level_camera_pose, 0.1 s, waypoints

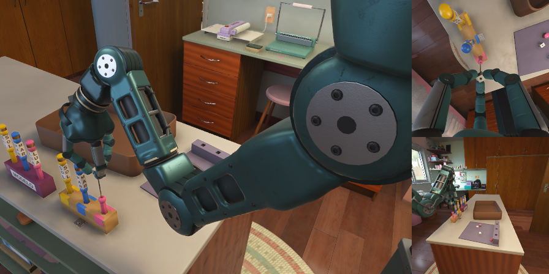R -209 429 492, 0 100 0, 100 0 7, 14, tips 0 -15 152, 13 7 152, -14 8 152. Base. Camera 614, 3 56 83, 100 -6 0
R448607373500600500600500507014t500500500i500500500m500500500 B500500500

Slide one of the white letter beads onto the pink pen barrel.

R448610373500600499600500508000t500503499i497498499m504497498
